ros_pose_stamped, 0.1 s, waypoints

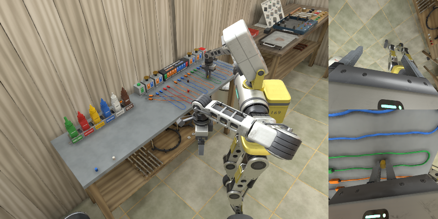R 219 -716 21, 0 0 -100, -86 52 0, 15. L 303 317 361, 0 0 -100, 0 -100 0, 110. Base. Camera 325 949 1095, 14 -74 -65, -99 -11 -9
right_pose: {position: {x: 0.2192, y: -0.7162, z: 0.0214}, orientation: {x: 0.491, y: -0.871, z: 0.000, w: 0.001}}
right_gripper: {position: 0.0148}
left_pose: {position: {x: 0.3026, y: 0.3168, z: 0.3606}, orientation: {x: -1.000, y: 0.000, z: 0.000, w: 0.000}}
left_gripper: {position: 0.1100}
base: {forward: 0.0000, left: 0.0000, turn_left: 0.000}

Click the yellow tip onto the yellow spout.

right_pose: {position: {x: 0.2316, y: -0.7074, z: 0.0513}, orientation: {x: 0.496, y: -0.868, z: -0.001, w: 0.004}}
right_gripper: {position: 0.0000}
left_pose: {position: {x: 0.3024, y: 0.3171, z: 0.3605}, orientation: {x: -1.000, y: 0.000, z: 0.000, w: 0.000}}
base: {forward: -0.0004, left: 0.0001, turn_left: -0.001}
